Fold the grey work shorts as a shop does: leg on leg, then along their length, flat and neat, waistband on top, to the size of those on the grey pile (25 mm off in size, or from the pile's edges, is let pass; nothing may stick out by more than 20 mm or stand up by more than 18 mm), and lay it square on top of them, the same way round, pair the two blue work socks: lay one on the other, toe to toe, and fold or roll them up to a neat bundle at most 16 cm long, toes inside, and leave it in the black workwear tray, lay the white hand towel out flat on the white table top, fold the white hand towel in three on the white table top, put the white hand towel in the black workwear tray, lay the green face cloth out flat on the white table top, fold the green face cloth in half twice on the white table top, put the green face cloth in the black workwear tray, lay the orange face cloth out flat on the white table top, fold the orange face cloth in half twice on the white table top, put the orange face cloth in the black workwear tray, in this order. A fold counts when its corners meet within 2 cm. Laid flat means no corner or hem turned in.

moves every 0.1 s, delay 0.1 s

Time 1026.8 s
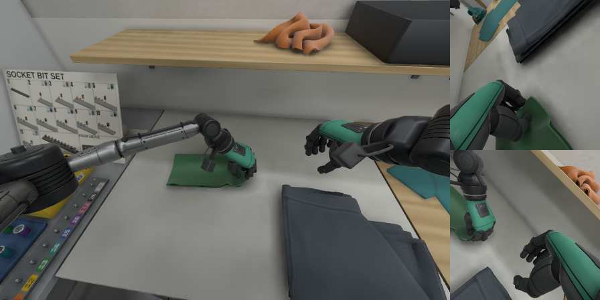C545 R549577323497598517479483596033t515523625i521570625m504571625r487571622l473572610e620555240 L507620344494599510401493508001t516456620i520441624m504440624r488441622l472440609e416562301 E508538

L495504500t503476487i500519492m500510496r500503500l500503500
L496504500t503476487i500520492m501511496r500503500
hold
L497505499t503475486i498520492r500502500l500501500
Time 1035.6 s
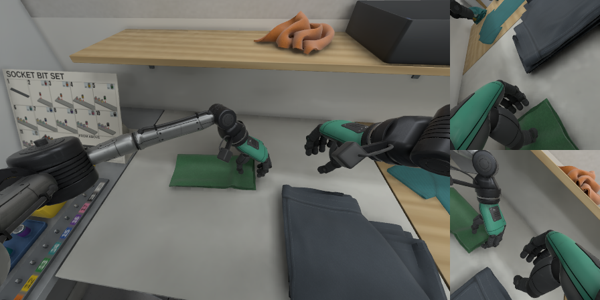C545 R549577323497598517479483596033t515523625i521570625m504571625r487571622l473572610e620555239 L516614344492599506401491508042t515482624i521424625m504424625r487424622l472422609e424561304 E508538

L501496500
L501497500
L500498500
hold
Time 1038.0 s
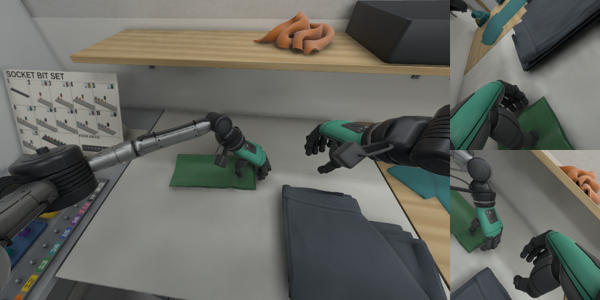C545 R549577323497598517479483596033t515523625i521570625m504571625r487571622l473572610e620555240 L516619344497600505400497508049t515485624i521421625m504421625r487420622l472418609e423564302 E508538

L499505500
hold
Lt500499501
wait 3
Lt500499500
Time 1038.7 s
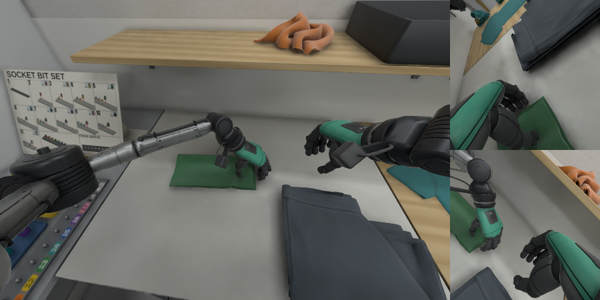C545 R549577324497598517479482596033t515523625i521570625m504571625r487571622l473572610e620555240 L516619344496600506400496508049t515486624i521421625m504421625r487420622l472418609e423564302 E508538

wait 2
L499505500500500500500
L500505500500500502500t500498500
hold
L499505501499500501500t501498500
Lt500498500i500500501r500505500l500504500
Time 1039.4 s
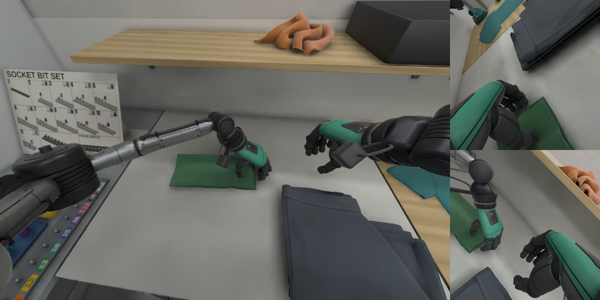C545 R549577324497598517479482596033t515523625i521570625m504571625r487571622l473572610e620555240 L516619344495600506401494508049t515486624i521421625m504421625r487420622l472418609e424564303 E508538

L498505500500500501500t501492499i500504500m500502500r500506500l500506500
L497505500t501483497i500508499m500504499
L496505501t502472494i500515498m500507499r500503500l500503500
L496505501500500502500t502474493i500516497m500508498r500503500l500503500
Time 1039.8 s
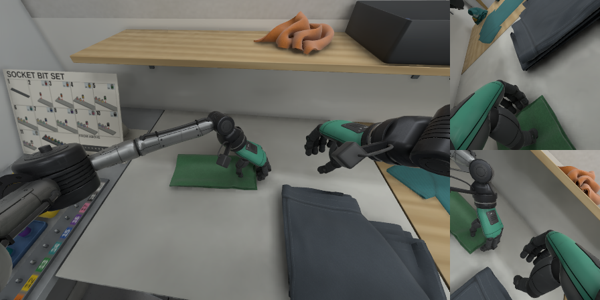C545 R549577324497598517479482596033t515523625i521570625m504571625r487571622l473572610e620555240 L516619344494600506401494508042t515480624i521422625m504423625r487426622l472424609e424564303 E508538

L497504500t503475491i500516496m500510498r500505500l500505500
L497503500t501487496i500510498m500508499r500507500l500507500
L497503500500500501500t500497500i500505500m500505500r500507500l500506500
L497503500500500502500t500500502i500504501m500503501r500505500l500505500
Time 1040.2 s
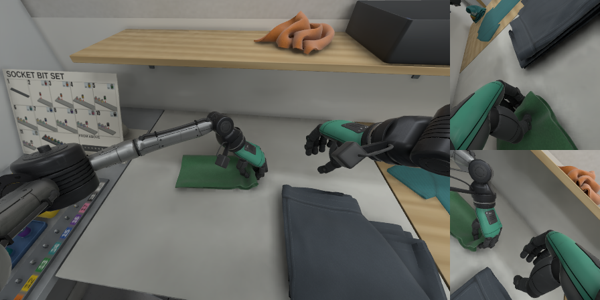C545 R549577323497598517479483596033t515523625i521570625m504571625r487571622l473572610e620555239 L515620344493600506401492508008t516457618i521436623m504433623r487431622l472429609e424563303 E508538

L496504500t500503502i500503501r500504500l500504500
L496505500t500505503i500502501r500504500l500504500
Lt499506502r500504500l501504500
Lt499506502i500501500
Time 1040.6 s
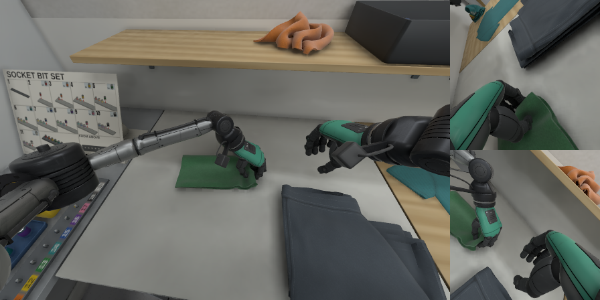C545 R549577324497598517479482596033t515523625i521570625m504571625r487571622l473572610e620555240 L514620344492599506401491508009t516460621i521436624m504435624r487437622l472435609e423563303 E508538

Lt499506502m500501501l500502500
Lt499506502i500499500m500500501
Lt500506502r500501500
hold
Lt500506502
L497506501500500502500i500499501
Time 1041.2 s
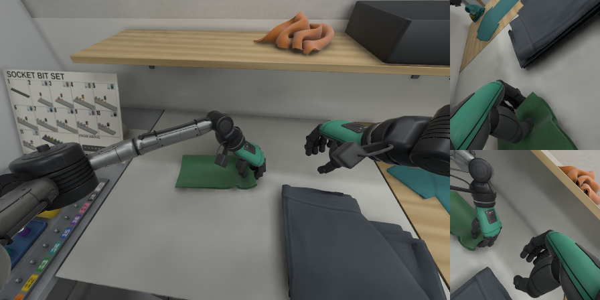C545 R549577324497598517479482596033t515523625i521570625m504571625r487571622l473572610e620555240 L514619344492599506401491508013t515464622i521436624m504436625r487440622l472438609e423563303 E508538

L497506501500499503500t500507502m500499500r500498500l500498500
L496506500500499503500t500505502i500498501r500496500l500496500
L496506500500500503500t500499500i499500500m500501500r500500499l501500500
L496506501500500503500t501491498i500504499m500503499
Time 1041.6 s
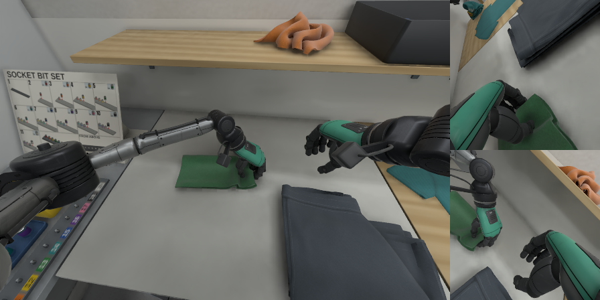C545 R549577324497598517479482596033t515523625i521570625m504571625r487571622l473572610e620555240 L514619344489599506401489507018t515468624i521435625m504435625r487437622l472435609e424563303 E508538

L496506501500500503500t502483494i500509497m500506498r500503500l500503500
L496505500500500503500t502478492i500511497m500507498
L497504500
L498503500l500501500
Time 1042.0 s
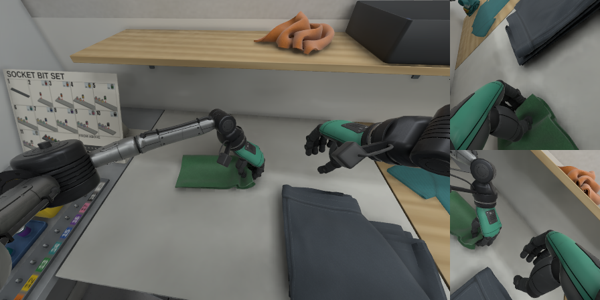C545 R549577323497598517479483596033t515523625i521570625m504571625r487571622l473572610e620555240 L513620344486599506401486507005t515460622i521439624m504439624r487440622l472438609e424562304 E508538

L497503500t502484493i500510497m500505498r500501500l500502500
L496504500t502483493r500502500
hold
Lm501505499
L498505500i499511497l500501500
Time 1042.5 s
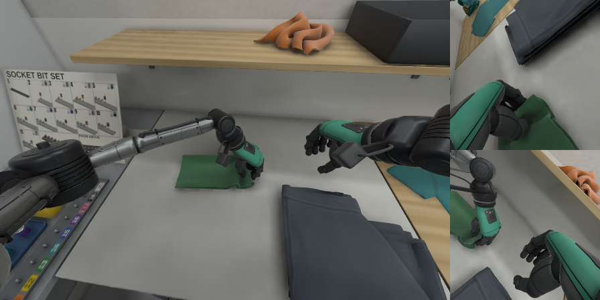C545 R549577323497598517479482596033t515523625i521570625m504571625r487571622l473572610e620555240 L512619345486599506401486507004t515459622i521439624m504440624r487442622l472440609e424562304 E508538

Lr500501500
Lt502483493m500506498
hold
Lt502482492i500511496r500501500l500501500
Lm500506498
L499500500500500500500
L497498500500500499500
L496497500500500498500r500501500
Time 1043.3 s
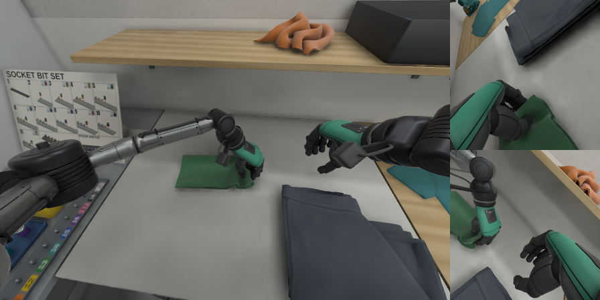C545 R549577323497598517479483596033t515523625i521570625m504571625r487571622l473572610e620555240 L512619344486599506401486508004t515459622i522440624m504441625r487443622l472442609e424562303 E508538

L496495500500500498500
L497492500500500498500
L498491500500500498500
L498491500500500497500
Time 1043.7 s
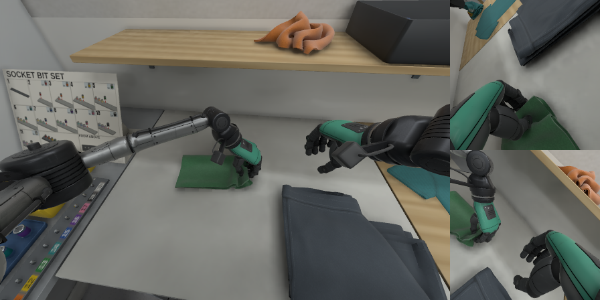C545 R549577323497598517479483596033t515523625i521570625m504571625r487571622l473572610e620555239 L511617344489599506401489507004t515459622i522440624m504440625r487444622l472442609e421562303 E508538

L498491500500500497500
L498492500499500498500
L498492500499500498500
L498493500500500498500
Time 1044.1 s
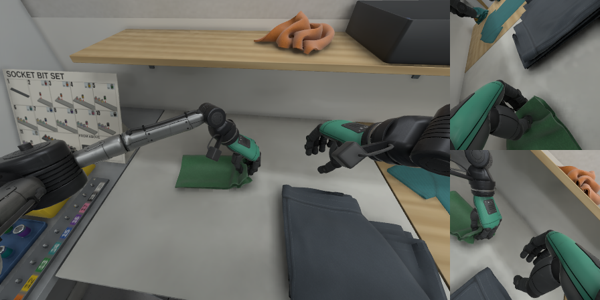C545 R549577323497598517479483596033t515523625i521570625m504571625r487571622l473572610e620555239 L510613344493600506401493508004t515459622i522440624m504440625r487444622l472442609e419561302 E508538

L499496500
hold
hold
L495491500499501497500
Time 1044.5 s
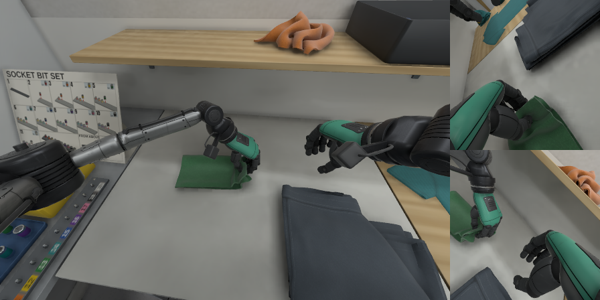C545 R549577323497598517479483596033t515523625i521570625m504571625r487571622l473572610e620555239 L510612344495600506400494508004t515459622i522440624m504440625r487444622l472442609e418561302 E508538

L490482500499501495500
L487478501499500494500i499512496
L487479500499500493500
L485482501499501493500
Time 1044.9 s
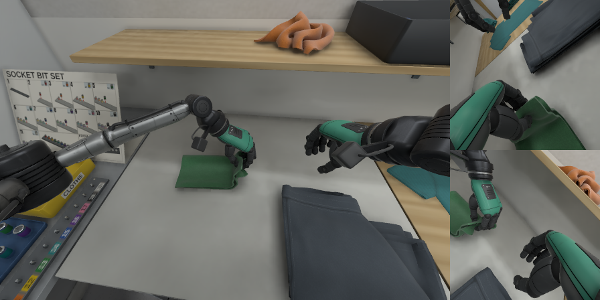C545 R549577323497598517479483596033t515523625i521570625m504571625r487571622l473572610e620555239 L506604345502600505400502508004t515459622i522439625m504440625r487444622l472442609e413560300 E508538

L483485502499501494500i499512496
L482487502499500494500t502482492
L482488501499500493500
L481492501499500493500e483498489
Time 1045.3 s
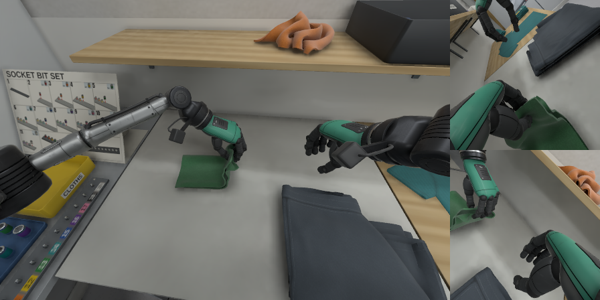C545 R549577323497598517479483596033t515523625i521570625m504571625r487571622l473572610e620555239 L499598345512599504401512509004t515458622i521439625m504440625r487444622l472442609e406559296 E508538

L480495501499501493500m500507497e483498488
L479498501499501493500
L479499502499500493500
L479503502499500493500
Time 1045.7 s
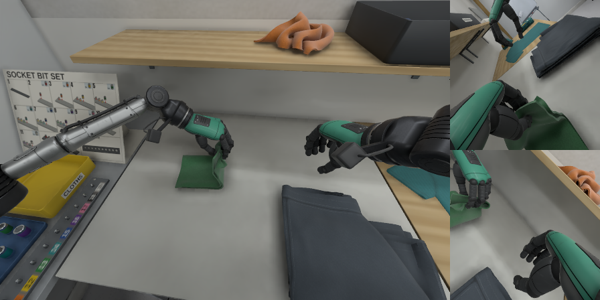C545 R549577324497598517479483596033t515523625i521570625m504571625r487571622l473572610e620555239 L490596346523597503403523510003t515458622i521439625m504440625r487444622l472442609e399559291 E508538

L479508502499500492500l501501500
L479510502499500492500
L479511502499501492500
L482513501499501493500
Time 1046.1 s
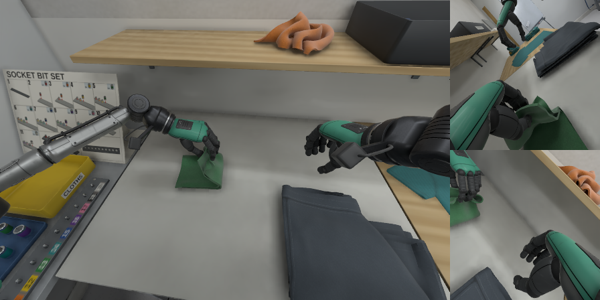C545 R549577323497598517479483596033t515523625i521570625m504571625r487571622l473572610e620555239 L481599347534594502406534509003t515458622i521439625m503440625r487444622l473443609e393562285 E508538

L484515501499500493500r500501500
L485515501499500493500
L486515501500500494500m501507497
L489514501500500495500i499514495
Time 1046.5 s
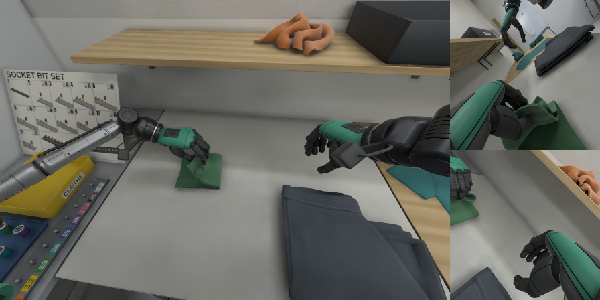C545 R549577323497598517479483596033t515523625i521570625m504571625r487571622l473572610e620555239 L475605347544590501411544510003t515457622i521438625m503440625r487445622l473443609e392565281 E508538

L492512500499501497500
L494510500499501498500
L495509500500500498500
L497506500
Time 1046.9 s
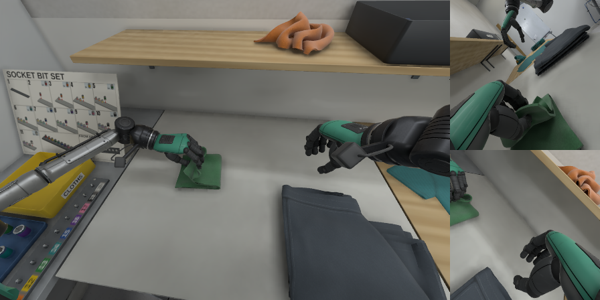C545 R549577323497598517479483596033t515523625i521570625m504571625r487571622l473572610e620555239 L471610347548587500413548510003t515457621i521438625m504440625r487445622l473443609e392568279 E508538

hold
hold
L497501500
L493502500500500499500
L491503500e497498499
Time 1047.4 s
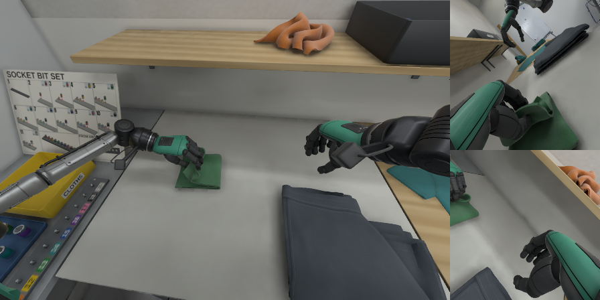C545 R549577324497598517479483596033t515523625i521570625m504571625r487571622l473572610e620555239 L470611348549587500413549510003t515457621i521438625m504440625r487445622l473443609e392569279 E508538

L491503500500500499500e497497499
L493504500
L495505500
L496505499
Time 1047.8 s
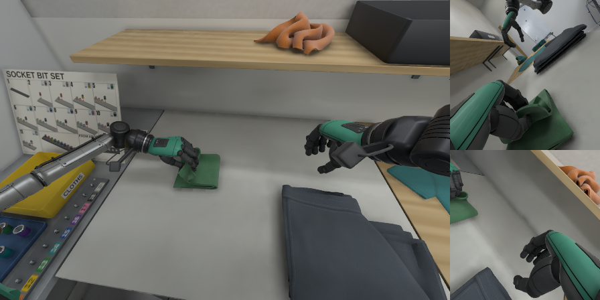C545 R549577323497598517479483596033t515523625i521570625m504571625r487571622l473572610e620555239 L467613348550586501414550510003t515457621i521438625m504440625r487445622l473443609e391568278 E508538

L496505500
hold
hold
hold
